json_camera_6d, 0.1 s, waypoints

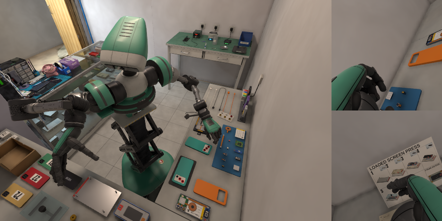R -276 185 521, 59 80 -8, -78 54 -32, 96, tips 15 -12 123, 21 106 124, 4 106 125, -13 107 122, -28 104 102. L 270 181 948, 26 89 37, -29 -30 91, 17, tips 17 -24 107, 17 -69 108, 7 -43 74, -10 -40 66, -21 -39 60. Base. Camera 893, -2 -74 -68
{"right": {"position": [-0.276, 0.185, 0.521], "rotation": [0.211, -0.251, -0.945, -0.779, 0.540, -0.317], "gripper": 0.096, "thumb": [0.015, -0.012, 0.123], "index": [0.021, 0.106, 0.124], "middle": [0.004, 0.106, 0.125], "ring": [-0.013, 0.107, 0.122], "little": [-0.028, 0.104, 0.102]}, "left": {"position": [0.270, 0.181, 0.948], "rotation": [-0.922, 0.343, -0.178, -0.287, -0.298, 0.911], "gripper": 0.017, "thumb": [0.017, -0.024, 0.107], "index": [0.017, -0.069, 0.108], "middle": [0.007, -0.043, 0.074], "ring": [-0.010, -0.040, 0.066], "little": [-0.021, -0.039, 0.060]}, "base": [0.000, 0.000, 0.000]}

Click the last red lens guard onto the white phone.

{"right": {"position": [-0.277, 0.185, 0.521], "rotation": [0.212, -0.249, -0.945, -0.781, 0.539, -0.317], "gripper": 0.096, "thumb": [0.015, -0.012, 0.123], "index": [0.021, 0.106, 0.124], "middle": [0.004, 0.106, 0.125], "ring": [-0.013, 0.107, 0.122], "little": [-0.028, 0.104, 0.102]}, "left": {"position": [0.357, 0.112, 1.023], "rotation": [-0.539, 0.555, -0.633, -0.772, -0.026, 0.635], "gripper": 0.018, "thumb": [0.018, -0.025, 0.107], "index": [0.017, -0.068, 0.108], "middle": [0.007, -0.043, 0.074], "ring": [-0.010, -0.040, 0.066], "little": [-0.021, -0.039, 0.060]}, "base": [0.000, 0.000, 0.000]}
